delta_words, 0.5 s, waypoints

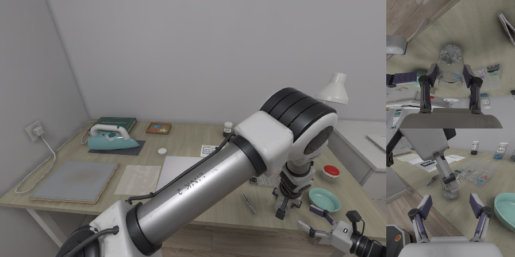R 401 610 363, -59 25 77, 79 0 61, 82. L 355 612 426, 24 93 29, -77 0 64, 57. Camera 672, 0 54 84, 100 0 0

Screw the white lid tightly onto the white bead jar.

R right 0 L down 1 open 19
